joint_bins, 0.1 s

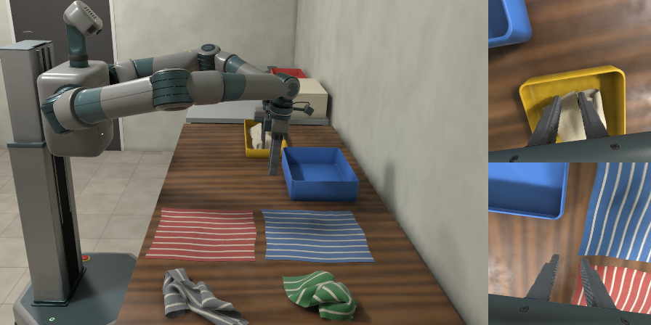R joints 111 32 -115 69 -66 89 33, 712 -287 128, -9 0 -100, -1 -100 0, 40. L joints 102 20 -113 70 -77 81 -44, 734 169 33, 0 10 -99, -100 1 0, 32. Torso joints 567. Base. Camera 593 -1603 676, 2 93 -37, 100 -1 2

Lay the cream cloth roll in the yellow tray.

128 128 128 128 128 128 128 79 127 128 128 128 128 128 128 65 128 128 128 128
